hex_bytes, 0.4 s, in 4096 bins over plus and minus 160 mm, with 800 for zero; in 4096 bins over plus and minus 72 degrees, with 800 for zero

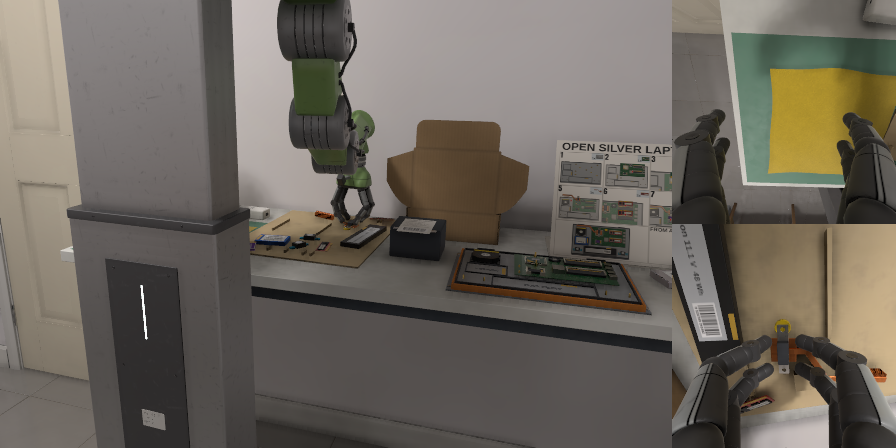R 48 390 1491, -4 100 2, -89 -4 45, 25, tips 18 -21 146, 18 21 146, -18 20 147, -18 -21 147. L -476 285 1496, 0 100 0, 96 0 -29, 126, tips 18 74 147, 18 -74 147, -18 -74 147, -18 74 147. Base. Camera 1220, 0 26 96, 100 -1 0

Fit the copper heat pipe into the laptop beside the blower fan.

7FF7F98498008007F6CC2800800800800800800800800800800800800800800800800800800000800800800800800800800800800800800800800800800
